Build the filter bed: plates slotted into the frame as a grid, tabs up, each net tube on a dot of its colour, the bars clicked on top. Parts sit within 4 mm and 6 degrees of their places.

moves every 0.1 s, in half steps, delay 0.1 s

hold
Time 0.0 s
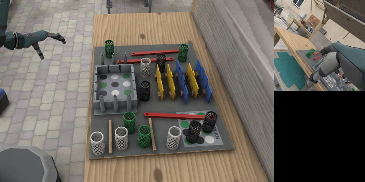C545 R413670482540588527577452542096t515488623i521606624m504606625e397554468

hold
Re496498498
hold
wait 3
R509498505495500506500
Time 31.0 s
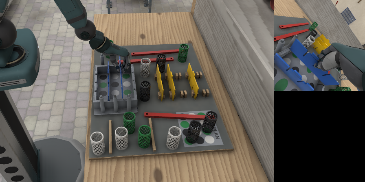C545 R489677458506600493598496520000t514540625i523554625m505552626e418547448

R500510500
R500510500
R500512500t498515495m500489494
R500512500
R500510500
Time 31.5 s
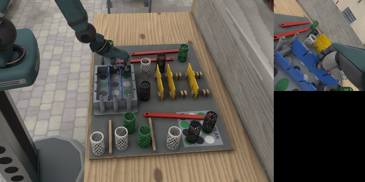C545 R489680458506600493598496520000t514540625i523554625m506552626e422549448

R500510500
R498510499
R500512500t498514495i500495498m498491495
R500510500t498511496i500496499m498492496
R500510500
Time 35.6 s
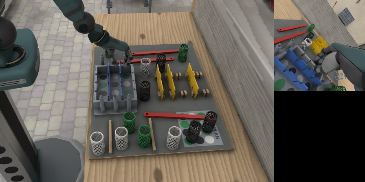C545 R489669457506600493598496519021t515528625i524567626m506562624e410544447

Rt500467497i495531496m501488458
Ri493517496m501498475
Rt500490497m501500490
Rt500496499m500501495
Ri499502499
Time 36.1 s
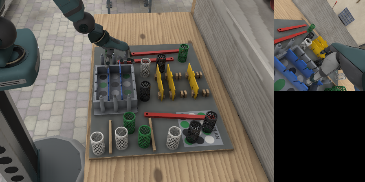C545 R489669457506600493598496519069t515490623i516604625m506543578e410544447

Rt500506501i499497501
R518500500500502504500t500509501i500495501
R542500501500502509500i500494501
R568502503500504513500t500506500i500495500
R588502504502504519500t500506500i500495500
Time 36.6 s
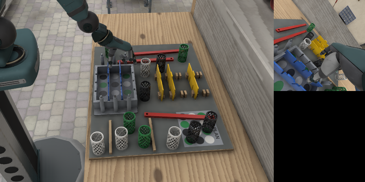C545 R493669457502600493598499519061t515496624i515599625m506544574e413545447

R598500505500504522500t500507500i500495500
R603500505500504522500t500506498i500495500
R603500505501506521500t500507494i500495499
R603500505501506521500t500505493i500495496
R603500505501506521500t500504494i500494493
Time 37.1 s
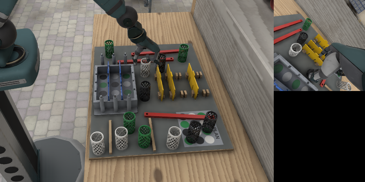C545 R518670458482598494597519514047t515505622i515591625m506544574e433555448

R606502504501504521500t500505492i500495492
R606502504499504520500t500506491i500496492
R603500505499504520500t500505491i500496492
R585502505501504516500t500506494i500496493
R568508503501504512500t501504497i501496494
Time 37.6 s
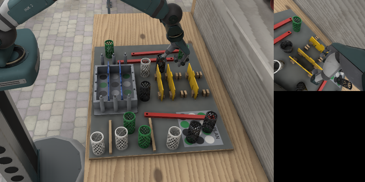C545 R545670460462592495592539510034t516514610i515582614m506544574e456579449

R557512502500502509500t501505499i501495496
R544518502501502507500t501505500i501496498
R526526502500502504500i500496499
R513524502t500503500i500495500
Ri500495500
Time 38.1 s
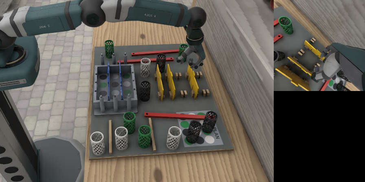C545 R557675460453588496588548507024t517521607i516576608m506544574e468610450

R502502501t500501499i500495500
Rt501501500i501495500
Rt500496500i501495500
Ri501495500
Ri500495500 B506500500
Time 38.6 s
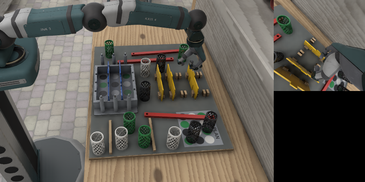C545 R558677460453588496588547507019t517522607i517568608m506544574e469613450

Ri500495500 B519500500
R504502500i501495500 B531500501
Ri501495500 B534500501
Ri501495500 B524500500
Ri500495500
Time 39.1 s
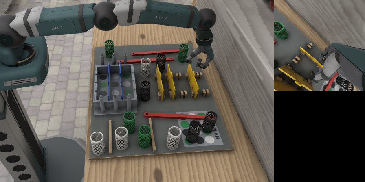C545 R569677463453588496588547508019t516519607i518561608m506544574e479613453

Ri500495500
Ri500495500
Ri501495500
Rt500503499i500498499
Rt501513496i502490493m500500498
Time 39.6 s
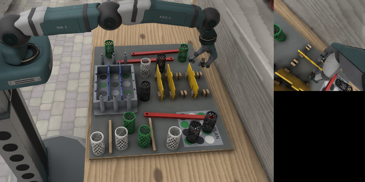C545 R571677464453588496588547507015t516519607i519554608m506544574e482613454

Rt500505500i500498500m500500501
Rt501504501m500500501
Rt501502501
Rt501504501
Rt500505500
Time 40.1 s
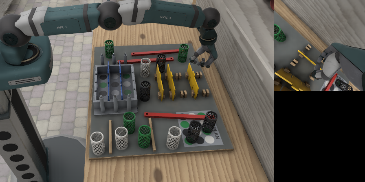C545 R571677464453588496588547507006t517526606i519551608m506544574e482613454

Rt500505500
Rt500505500
Rt500505500
Rt500505500
Rt500503502
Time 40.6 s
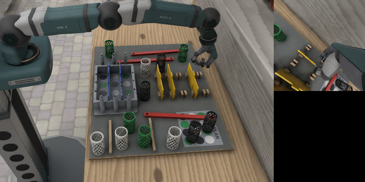C545 R571676464453588496588547507000t518534607i519551608m506544575e482613454

Rt499502513
Rt499502512
Rt499500510
Rt498497506
Rt498495505
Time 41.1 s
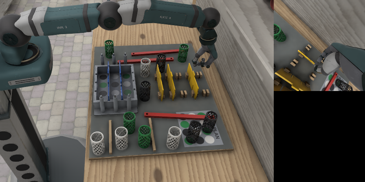C545 R571676464453588496588547507000t517537619i519551608m506544575e482613454

Rt499495504
hold
Rt500499501
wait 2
R501518498
R501536498
R501544498
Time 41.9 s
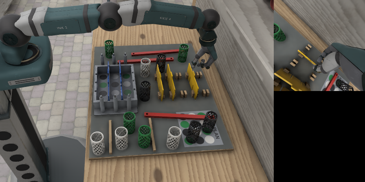C545 R571679464453588496588547507001t515532624i519551608m506544575e482614454

R501542498
R498538499
R496532500
R492518498
R489508499
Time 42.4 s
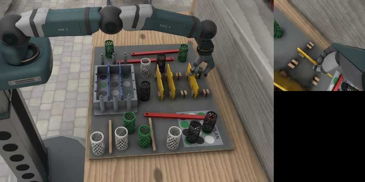C545 R570689463453588496588547507001t515532624i519551608m506544575e482617454

R491502500
R496500500
hold
hold
Rt500510499
Rt502515497
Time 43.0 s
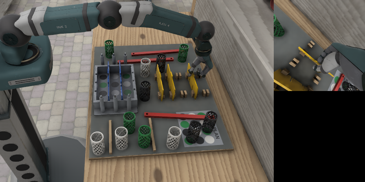C545 R569689463453588496588547507001t515532624i519551608m506544575e481612453

hold
Rt501510497
Rt502515495
Rt503516494
Rt505515495
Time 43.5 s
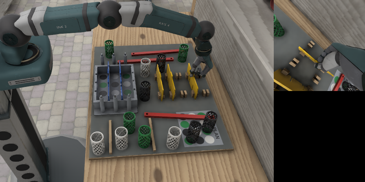C545 R569689463453588496588547507000t516541623i519553608m506544575e481612453

Rt508513495i500497499
Rt511512495
Rt513511495
hold
hold
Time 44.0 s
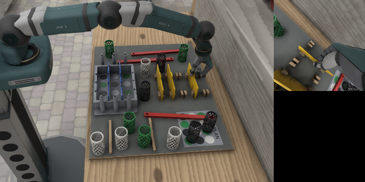C545 R569689463453588496588547508000t522543623i519554608m506544575e481612453

R500486500
R500468500
R500450500
R500438500
R500420500
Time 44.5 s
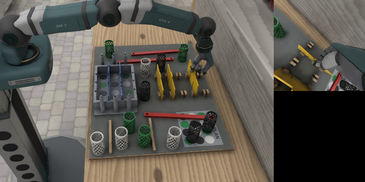C545 R569684463453588496588547508000t527543623i519554609m506544575e481609453

R497406501500502500500
R482410500502510501500
R465424498504518502500
R449454499503526504500
R439482500504534505500
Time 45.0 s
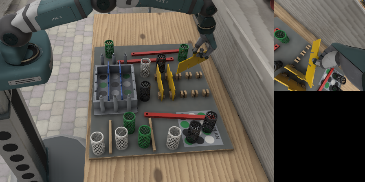C545 R565662463453588500588547502000t532548620i519554609m506544575e476593453

R434498502504536505500
R432500501504536505500
R431500499504536505500
R431500499504536505500
R430502500504536505500
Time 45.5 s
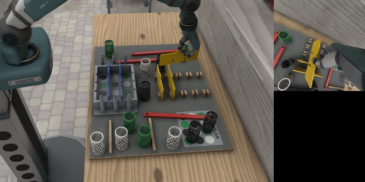C545 R548660464453586519583551476000t532548620i519554609m506544575e463572452

R432502501504536506500
R432500501504536506500
R429498502503536504500
R428500501503536504500
R428500501502536505500
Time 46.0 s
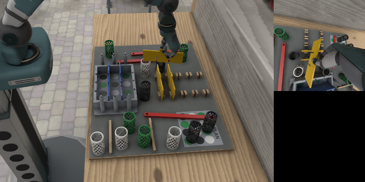C545 R529660466460584537568555451000t532548620i519554609m506544575e450559451

R429500502502536505500
R429500502502536505500
R427500503502536505500
R424500504502536505500
R424500504502536505500
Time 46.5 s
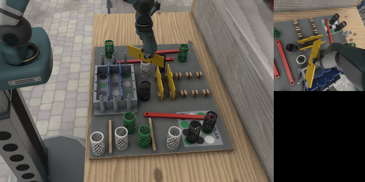C545 R510660467472581551546558433000t532548620i519554609m506544575e436550451

R424500504502536505500
R422500503500534504500
R421502505499534506500
R426510505499534506500
R435522505500530504500
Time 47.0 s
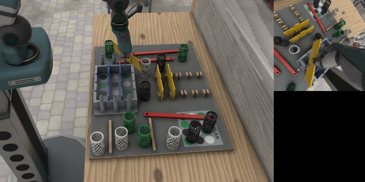C545 R490660469488580559519560422000t532548620i519554609m506544575e420543451

R460532504500518504500
R486536502
R498526499
hold
hold
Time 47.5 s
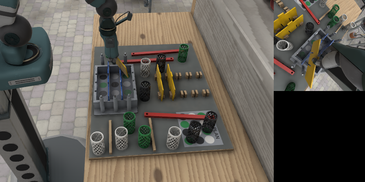C545 R481667469494580560506560420000t532548620i519554609m506544575e419543451

R500498500
hold
hold
R499500497501492498500
R500500496501484498500
